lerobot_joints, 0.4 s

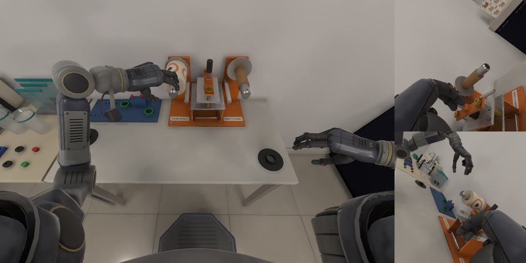R joints 97 38 -42 103 106 -112 -57, 314 -339 260, 24 40 -88, 45 76 47, 68, tips 15 5 125, 24 88 126, 6 89 125, -10 40 66, -21 39 59. L joints 39 49 -36 112 70 -81 -32, 494 103 348, 45 -27 -85, -32 84 -43, 62, tips 15 -8 125, 24 -85 125, 6 -86 126, -10 -40 66, -22 -39 59. Torso joints 579. Base. Head 0 54. Camera 105 -1 670, 58 0 -81, 0 -100 0
{"right_j1.pos": 96.7, "right_j2.pos": 37.5, "right_j3.pos": -42.3, "right_j4.pos": 103.1, "right_j5.pos": 106.4, "right_j6.pos": -112.5, "right_j7.pos": -57.2, "right_grip.pos": 71, "right_thumb_x.pos": 14.7, "right_thumb_y.pos": 5.1, "right_thumb_z.pos": 124.6, "right_index_x.pos": 23.6, "right_index_y.pos": 88.3, "right_index_z.pos": 125.6, "right_middle_x.pos": 6.3, "right_middle_y.pos": 88.7, "right_middle_z.pos": 125.1, "right_ring_x.pos": -9.9, "right_ring_y.pos": 39.9, "right_ring_z.pos": 65.8, "right_little_x.pos": -21.0, "right_little_y.pos": 39.2, "right_little_z.pos": 59.4, "left_j1.pos": 39.5, "left_j2.pos": 48.9, "left_j3.pos": -36.1, "left_j4.pos": 112.0, "left_j5.pos": 70.3, "left_j6.pos": -81.4, "left_j7.pos": -32.5, "left_grip.pos": 65, "left_thumb_x.pos": 15.1, "left_thumb_y.pos": -8.1, "left_thumb_z.pos": 124.6, "left_index_x.pos": 24.2, "left_index_y.pos": -85.0, "left_index_z.pos": 125.5, "left_middle_x.pos": 6.0, "left_middle_y.pos": -85.5, "left_middle_z.pos": 125.5, "left_ring_x.pos": -9.8, "left_ring_y.pos": -40.2, "left_ring_z.pos": 65.7, "left_little_x.pos": -21.6, "left_little_y.pos": -39.4, "left_little_z.pos": 59.3, "t1.pos": 579.0, "forward.pos": 0.0, "left.pos": 0.0, "turn_left.pos": 0.0, "pan.pos": 0.0, "tilt.pos": 54.4}

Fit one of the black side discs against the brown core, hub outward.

{"right_j1.pos": 92.5, "right_j2.pos": 36.4, "right_j3.pos": -47.9, "right_j4.pos": 100.9, "right_j5.pos": 90.6, "right_j6.pos": -107.2, "right_j7.pos": -58.8, "right_grip.pos": 71, "right_thumb_x.pos": 14.8, "right_thumb_y.pos": 5.0, "right_thumb_z.pos": 124.6, "right_index_x.pos": 23.6, "right_index_y.pos": 88.6, "right_index_z.pos": 125.6, "right_middle_x.pos": 6.3, "right_middle_y.pos": 88.9, "right_middle_z.pos": 125.2, "right_ring_x.pos": -10.0, "right_ring_y.pos": 39.9, "right_ring_z.pos": 66.0, "right_little_x.pos": -20.7, "right_little_y.pos": 39.2, "right_little_z.pos": 59.4, "left_j1.pos": 53.9, "left_j2.pos": 41.5, "left_j3.pos": -31.7, "left_j4.pos": 110.8, "left_j5.pos": 80.3, "left_j6.pos": -89.8, "left_j7.pos": -40.3, "left_grip.pos": 65, "left_thumb_x.pos": 15.0, "left_thumb_y.pos": -8.2, "left_thumb_z.pos": 124.6, "left_index_x.pos": 24.2, "left_index_y.pos": -85.1, "left_index_z.pos": 125.5, "left_middle_x.pos": 6.0, "left_middle_y.pos": -85.7, "left_middle_z.pos": 125.6, "left_ring_x.pos": -9.9, "left_ring_y.pos": -40.2, "left_ring_z.pos": 65.3, "left_little_x.pos": -20.9, "left_little_y.pos": -38.9, "left_little_z.pos": 59.6, "t1.pos": 579.1, "forward.pos": 0.0, "left.pos": 0.0, "turn_left.pos": 0.0, "pan.pos": 0.0, "tilt.pos": 54.4}
